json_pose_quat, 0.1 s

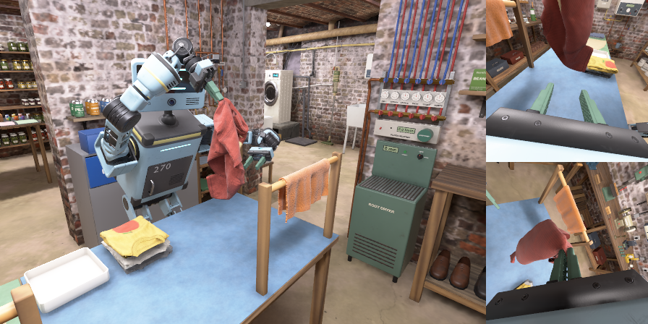R 579 -83 1378, 66 15 -73, 75 -20 63, 4. L 526 152 1061, 23 -91 -35, -97 -19 -13, 50. Base. Camera 1307 -733 1478, -65 69 -32, 73 69 1
{"right": {"position": [0.579, -0.083, 1.378], "rotation": [0.171, 0.704, 0.608, 0.325], "gripper": 0.004}, "left": {"position": [0.526, 0.152, 1.061], "rotation": [0.317, 0.611, -0.550, 0.474], "gripper": 0.050}, "base": [0.000, 0.000, 0.000]}

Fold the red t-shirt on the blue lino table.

{"right": {"position": [0.576, -0.088, 1.385], "rotation": [0.182, 0.725, 0.583, 0.318], "gripper": 0.000}, "left": {"position": [0.518, 0.137, 1.058], "rotation": [0.318, 0.612, -0.519, 0.505], "gripper": 0.053}}
